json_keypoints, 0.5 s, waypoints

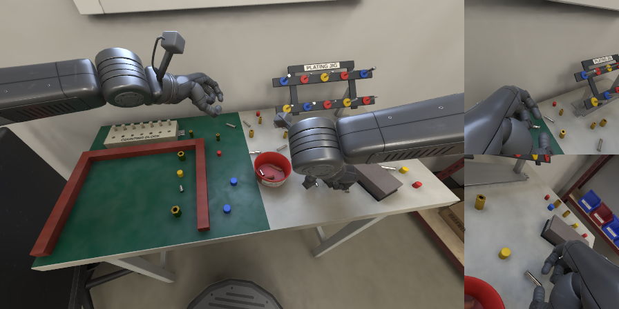R 421 -168 9, 0 0 -100, 51 -86 0, 10, tips 18 30 107, 18 65 108, 6 44 74, -10 40 66, -22 40 59. L 542 86 136, 8 -68 -73, -100 -5 -6, 11, tips 17 -28 106, 18 -66 108, 6 -44 74, -10 -40 66, -21 -39 60. Base. Camera 161 11 406, 64 9 -76, 12 -99 -2
{"right": {"points": [421.4, -168.1, 129.3, 413.7, -155.5, 9.3, 428.7, -181.0, 9.3], "thumb": [17.5, 29.6, 106.5], "index": [17.9, 64.6, 107.8], "middle": [6.4, 43.8, 74.0], "ring": [-9.8, 40.2, 66.2], "little": [-21.8, 39.5, 59.1]}, "left": {"points": [532.6, 166.9, 224.4, 526.2, 85.0, 135.5, 557.6, 86.7, 137.2], "thumb": [17.2, -28.3, 106.3], "index": [17.6, -65.6, 107.6], "middle": [5.8, -43.8, 74.2], "ring": [-10.0, -40.2, 66.0], "little": [-21.0, -38.9, 59.6]}, "base": [0.0, 0.0, 0.000]}

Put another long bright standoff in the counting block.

{"right": {"points": [421.8, -167.4, 113.8, 416.2, -158.8, -6.2, 426.6, -176.3, -6.2], "thumb": [17.5, 34.6, 106.5], "index": [19.0, 55.6, 107.7], "middle": [6.4, 43.8, 74.2], "ring": [-9.8, 40.3, 65.7], "little": [-21.6, 39.6, 58.9]}, "left": {"points": [532.6, 166.7, 224.5, 526.3, 85.0, 135.5, 557.6, 86.7, 137.3], "thumb": [17.2, -28.2, 106.3], "index": [16.9, -65.2, 107.4], "middle": [5.7, -43.9, 74.3], "little": [-20.7, -39.0, 59.7]}, "base": [0.0, 0.1, 0.000]}
